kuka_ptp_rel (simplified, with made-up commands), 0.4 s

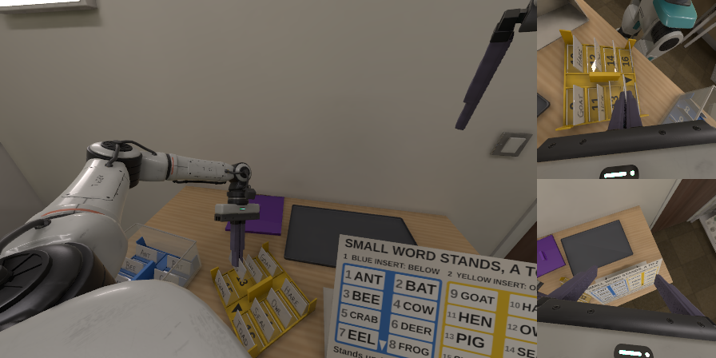R joints 130 -8 -91 38 -75 98 -140, 562 35 521, 40 6 -91, 14 -99 0, 128. L joints 93 78 -115 85 -58 91 -91, 312 417 96, -39 -45 -81, -92 12 37, 2. Torso joints 396. Base. Camera 129 68 590, 57 66 -50, 75 -66 0

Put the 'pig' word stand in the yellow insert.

R: PTP_REL {A1 0.02, A2 0.08, A3 0.01, A4 0.15, A5 0.01, A6 -0.01, A7 0.08}
L: PTP_REL {A1 -6.03, A2 -3.01, A3 -1.08, A4 -3.80, A5 1.38, A6 -5.32, A7 -4.67}
L: GRIP(0.0)
